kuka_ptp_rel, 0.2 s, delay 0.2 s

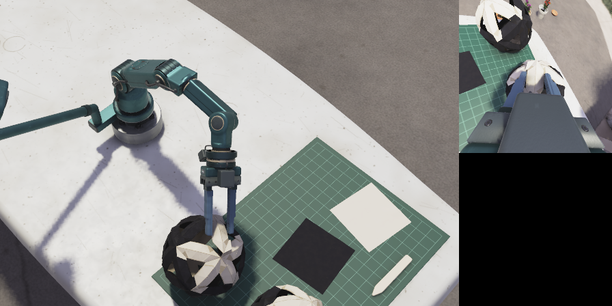R joints 1 47 52 -43 54 42, 493 -165 923, 48 -55 -68, -51 -81 30, 39. Camera 917 -587 2027, -40 43 -81, 73 68 0

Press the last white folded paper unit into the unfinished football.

PTP_REL {A1 0.42, A2 -0.97, A3 4.19, A4 -1.98, A5 -2.61, A6 2.65}
GRIP(37.4)
